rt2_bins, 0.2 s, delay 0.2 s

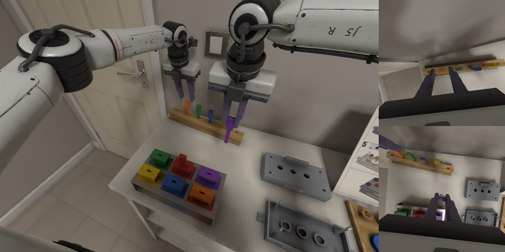R 503 2 207, 20 -3 -98, -15 -99 0, 21. L 692 195 138, 25 -6 -97, -21 -98 1, 42. Base. Camera 150 23 502, 70 21 -69, 28 -96 0

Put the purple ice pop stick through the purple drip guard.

0 105 135 127 128 128 131 223 128 128 128 128 128 128 171 128 128 128
